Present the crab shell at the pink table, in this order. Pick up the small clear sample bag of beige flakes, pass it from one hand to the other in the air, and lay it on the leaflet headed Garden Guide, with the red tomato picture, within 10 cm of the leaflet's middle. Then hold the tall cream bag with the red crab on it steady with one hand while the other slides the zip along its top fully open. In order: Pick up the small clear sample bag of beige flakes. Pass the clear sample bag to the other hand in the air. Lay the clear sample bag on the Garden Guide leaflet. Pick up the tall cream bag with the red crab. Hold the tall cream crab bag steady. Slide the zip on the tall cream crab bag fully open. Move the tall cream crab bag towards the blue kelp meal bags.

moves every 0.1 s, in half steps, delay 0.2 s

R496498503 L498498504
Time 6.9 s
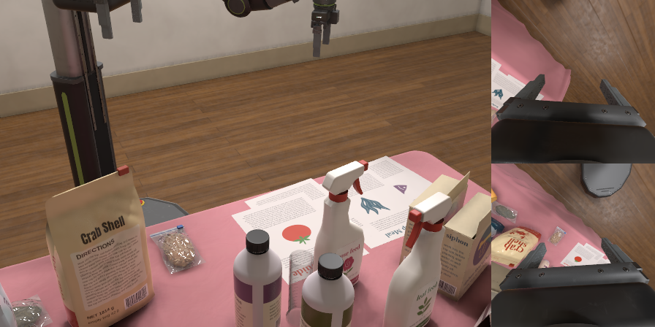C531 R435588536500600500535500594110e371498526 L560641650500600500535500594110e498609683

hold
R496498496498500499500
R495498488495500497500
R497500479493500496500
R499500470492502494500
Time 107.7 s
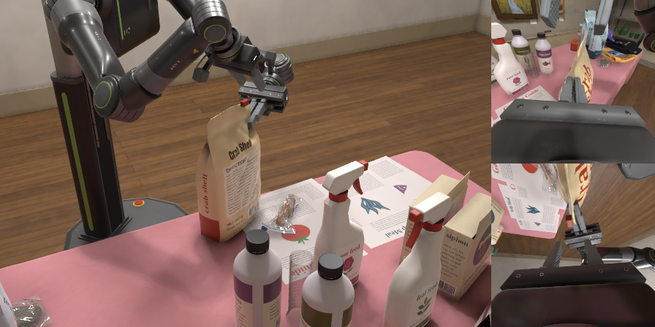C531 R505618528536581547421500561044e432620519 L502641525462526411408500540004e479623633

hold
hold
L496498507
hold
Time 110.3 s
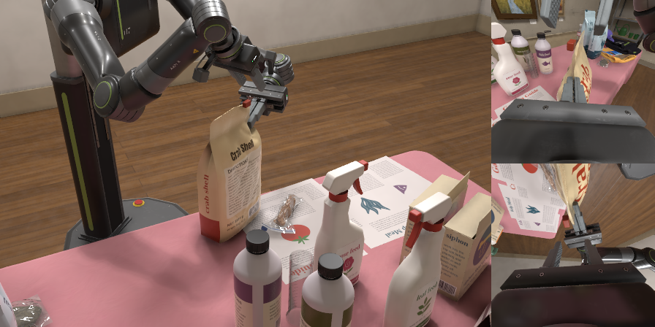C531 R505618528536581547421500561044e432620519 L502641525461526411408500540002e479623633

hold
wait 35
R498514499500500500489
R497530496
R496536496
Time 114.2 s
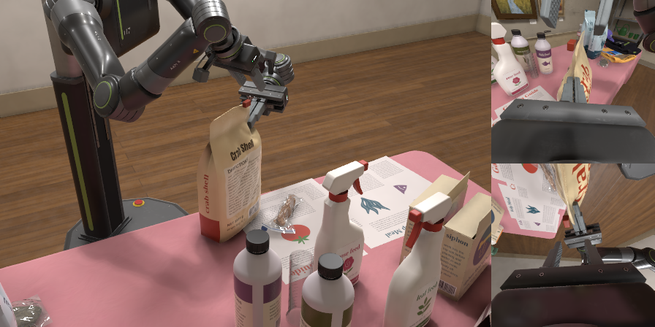C531 R505618528536581547421500561044e432620519 L502641525461526411408500540002e479623633

R496530496
R498516499
hold
R498498504
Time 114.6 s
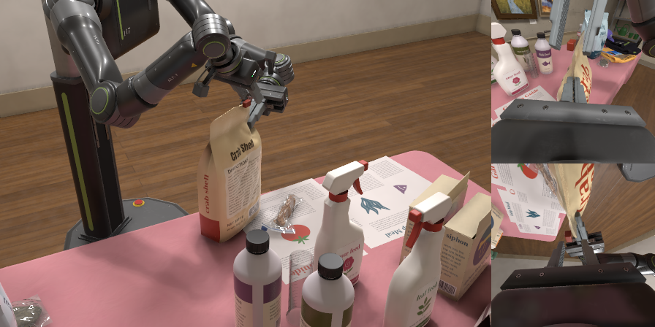C531 R505625527536581547421500561033e429623520 L502641525461526411408500540002e479623633

R498498504498500499474
hold
hold
hold
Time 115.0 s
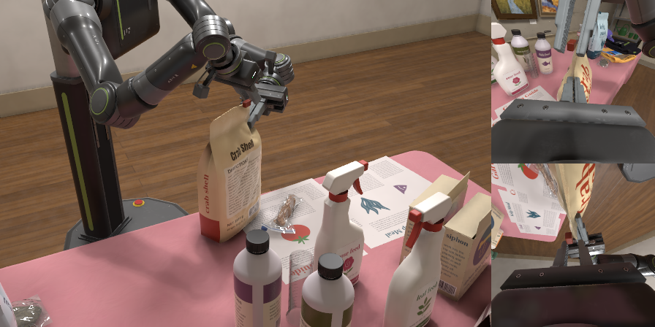C531 R505626527536581547421500561012e429624520 L502641525461526411408500540002e479623633

R496498500
R488498489
R477498475
R471498465
R467500463
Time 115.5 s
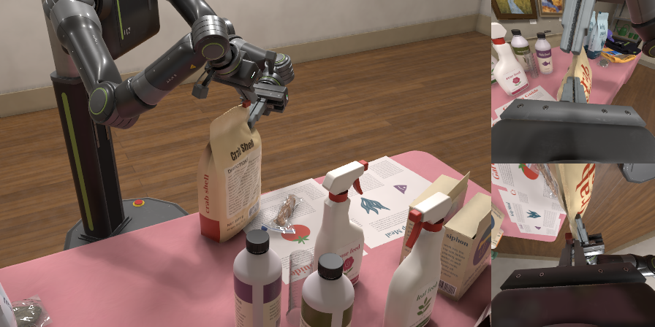C531 R504625526536581547421500561004e428624519 L502641525461525411408500540002e479623633

R467500463
R469500464
R469500464
R468502461499500502500
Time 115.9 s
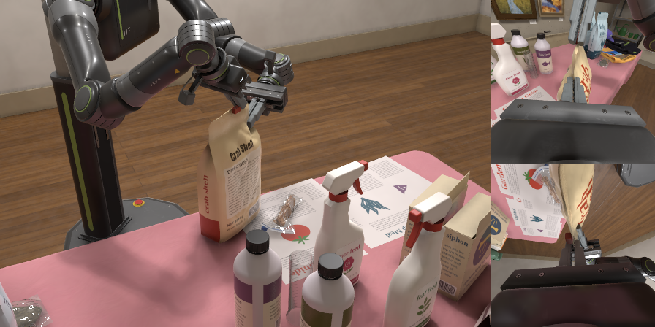C531 R499625519536581547421500561004e421621515 L501641525461525411408500540002e479622633

R468502461
R468502461
R468502461
R466500460
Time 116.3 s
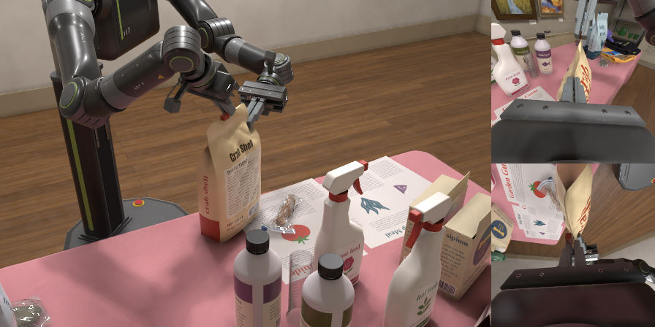C531 R492625510536580547420500560004e415618511 L501641525461525411408500540002e479622633

R471500465
R475500474
R480502481
hold
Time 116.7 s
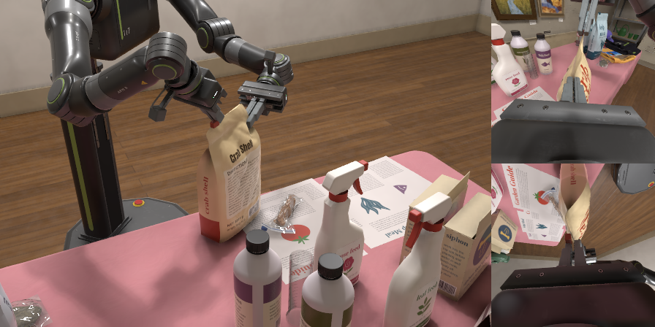C531 R487625502536580548420500560005e410615509 L501641525461525411408500540002e479622633

hold
hold
hold
hold
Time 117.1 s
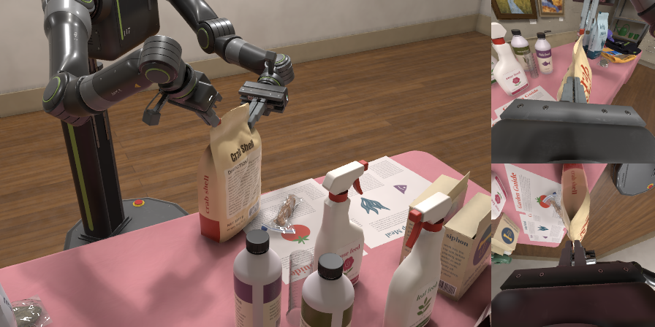C531 R484626499536581547421500561005e409614508 L502641525461526411408500540002e479623633

R498498504
hold
hold
hold
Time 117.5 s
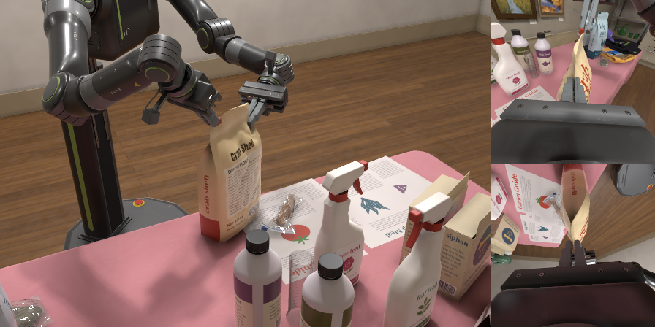C531 R484625499536581547421500561005e409614508 L502641525461526411408500540002e479623633

hold
hold
hold
hold
R497498505
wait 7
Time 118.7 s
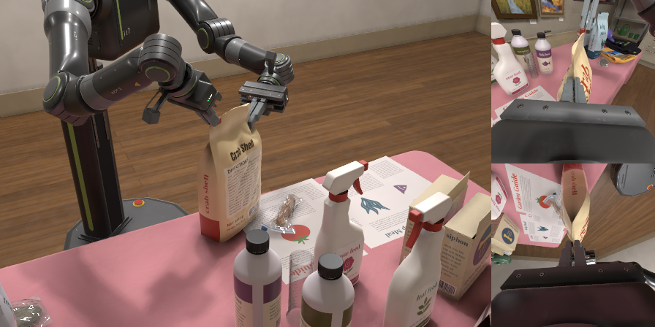C531 R484625499536581547421500561005e409614508 L502641525461526411408500540002e479623633

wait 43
R498500504500500500540
R498500504500500500540
R498498504500500500540
R497498505500500500540
R498498504500500500536
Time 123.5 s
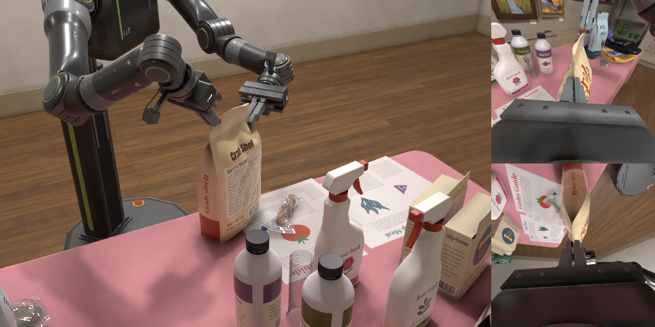C531 R484625499536581547421500561005e409614508 L502641525461526411408500540002e479623633

hold
hold
hold
R501488507500500500511
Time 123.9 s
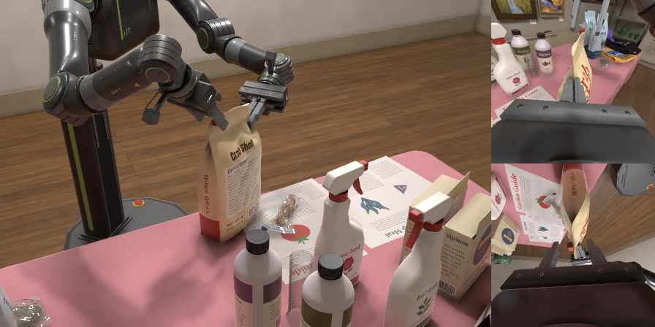C531 R484626499536581547421500561054e409614508 L502641525461526411408500540002e479623633

R504474511
R511468523
R518470540497500501500
R521478551
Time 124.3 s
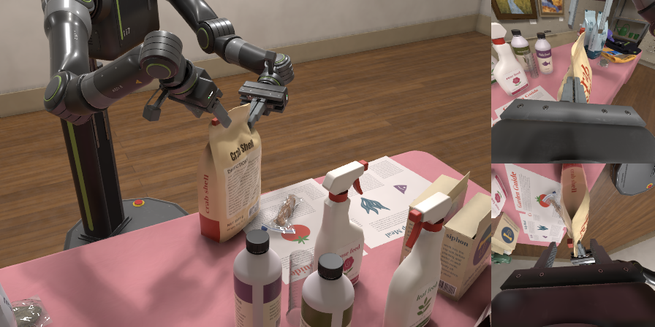C531 R485623500536581547421500561066e410613508 L502641525461526411408500540002e479623633

R523490556496500503500
R518496552
R512498538
R507498522
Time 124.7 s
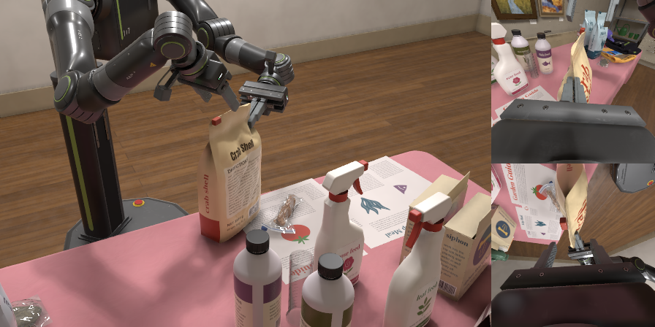C531 R490619510535582545421500561066e415615510 L502641525461526411408500540002e479623633

R502498510500500500500
hold
hold
hold
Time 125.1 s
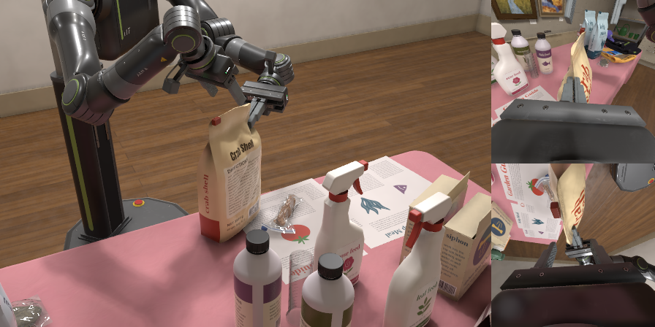C531 R492619515534583545421500561066e418616511 L502641525461526411408500540002e479623633

hold
hold
hold
hold
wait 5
